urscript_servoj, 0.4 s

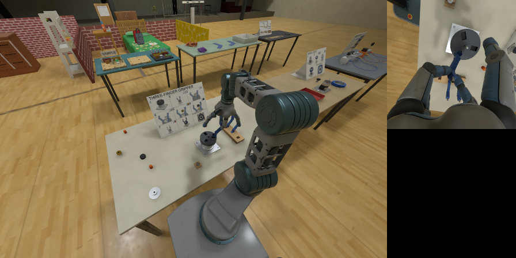R joints 71 -60 0 109 2 71 10, 427 -226 206, 1 -2 -100, 92 -39 2, 10, tips 0 -13 157, 98 0 155, 0 16 157, -98 0 155. Torso joints 531. Base. Head -24 47. Camera 13 131 723, 63 -28 -73, -40 -92 0
servoj([1.2436, -1.0490, -0.0021, 1.8979, 0.0423, 1.2327, 0.1698])
rq_move(238)
set_thumb([0.000, -0.013, 0.157])
set_index([0.098, 0.000, 0.155])
set_middle([0.000, 0.016, 0.157])
set_ring([-0.098, 0.000, 0.155])
set_torso([0.531])
set_base([0.000, 0.000, 0.0000])
set_head([-0.4123, 0.8123])

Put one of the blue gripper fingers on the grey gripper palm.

servoj([1.2397, -1.0486, 0.0064, 1.9045, 0.0386, 1.2178, 0.1758])
rq_move(255)
set_thumb([0.000, -0.003, 0.152])
set_index([0.097, 0.000, 0.156])
set_middle([0.000, -0.001, 0.148])
set_ring([-0.098, 0.000, 0.156])
set_base([0.000, 0.000, 0.0003])
